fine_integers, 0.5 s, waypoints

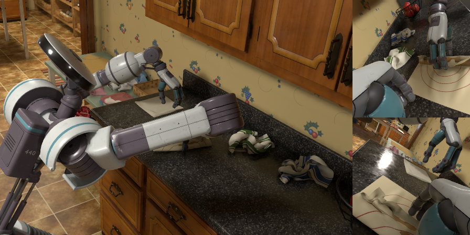R 671 -22 942, 9 19 -98, 38 90 21, 62, tips 22 17 153, 30 99 155, 6 99 155. L 751 192 1037, 0 0 -100, -42 91 0, 45, tips 21 -26 153, 30 -91 155, 6 -91 154. Base. Camera -399 -1274 1957, 56 68 -47, 79 -61 6
67127,-2226,94206,6131,30177,3163,6241,2155,1651,15348,2961,9913,15482,609,9949,15456,75080,19204,103653,6787,-30634,-11,4485,2092,-2564,15278,2959,-9075,15474,577,-9103,15449,0,0,0

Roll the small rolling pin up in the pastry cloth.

66963,-2570,94025,6116,30023,3895,4738,2168,2419,15350,2958,9120,15483,612,9181,15456,75088,19212,103638,6788,-30632,-16,4507,2107,-2538,15280,2955,-9081,15471,580,-9110,15445,0,6,0
